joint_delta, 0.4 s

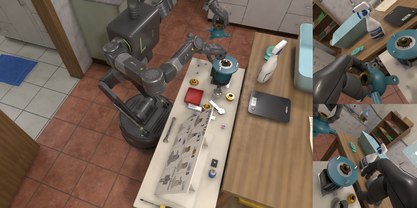R joints 104 20 -92 107 60 -51 47, 464 106 1060, 23 16 -96, 57 77 27, 35, tips 15 22 124, 23 72 126, 6 72 125, -10 40 66, -21 39 59. L joints 119 92 -96 134 74 -83 53, 362 375 1056, 0 0 -100, -98 -20 0, 26, tips 15 -24 124, 25 -65 126, 6 -66 125, -10 -43 56, -22 -42 51. Torso joints 285. Base. Camera 708 -831 1976, -33 46 -82, 85 53 -4

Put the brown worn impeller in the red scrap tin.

R470278492166698465318501t500499500m500500500r499500500l500499500 L510538512504517488461485t503478494i497512496m500510496r500500499l501500500 T499 B500500500
